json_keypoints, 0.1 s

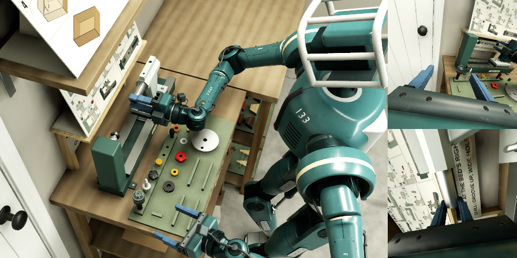R 585 -141 213, 96 -28 0, 0 0 -100, 27. L 445 257 196, 83 -49 -26, -51 -86 -1, 86. Base. Camera 406 776 1324, -1 -59 -80, -100 -3 4
{"right": {"points": [469.8, -107.3, 212.7, 585.2, -140.6, 236.1, 585.1, -140.5, 189.1]}, "left": {"points": [345.3, 315.9, 227.7, 418.0, 211.6, 195.5, 472.2, 302.6, 197.1]}, "base": [0.0, 0.0, 0.000]}

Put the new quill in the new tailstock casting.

{"right": {"points": [468.0, -114.6, 212.6, 583.4, -147.5, 232.8, 583.5, -147.4, 192.4]}, "left": {"points": [345.2, 315.9, 227.8, 417.9, 211.6, 195.6, 472.0, 302.6, 197.1]}}
